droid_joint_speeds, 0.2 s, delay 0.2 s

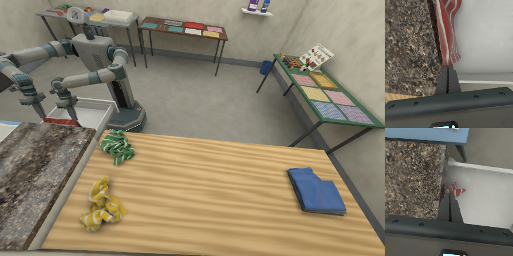R joints 96 25 -90 86 -99 84 -31, 739 -111 904, 28 1 -96, -96 -4 -28, 3. L joints 101 24 -99 88 85 -80 -24, 729 107 903, 28 1 -96, -96 -3 -28, 2. Torso joints 585. Base. Camera 1370 925 1752, -63 4 -77, -7 99 11

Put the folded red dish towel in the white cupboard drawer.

[-0.06, 0.14, -0.05, 0.44, -0.18, -0.03, 0.33, 0.96, -0.04, 0.10, -0.05, 0.42, -0.21, 0.01, 0.36, 1.00, 0.000, 0.000, 0.000, 0.00]
